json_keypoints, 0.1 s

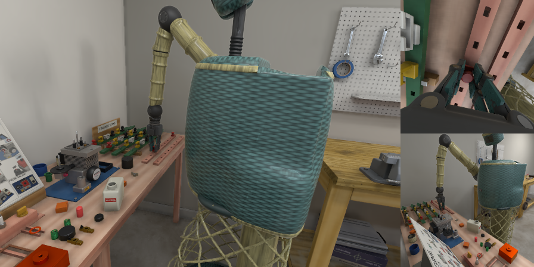R 561 -270 42, 0 0 -100, -98 -21 0, 20. Base. Camera -151 749 529, 36 -88 -29, -91 -40 7
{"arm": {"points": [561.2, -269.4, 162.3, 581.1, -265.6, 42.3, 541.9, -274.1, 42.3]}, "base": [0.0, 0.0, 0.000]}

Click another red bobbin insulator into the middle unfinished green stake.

{"arm": {"points": [562.6, -267.3, 197.5, 572.8, -265.9, 77.6, 553.0, -270.2, 77.5]}}
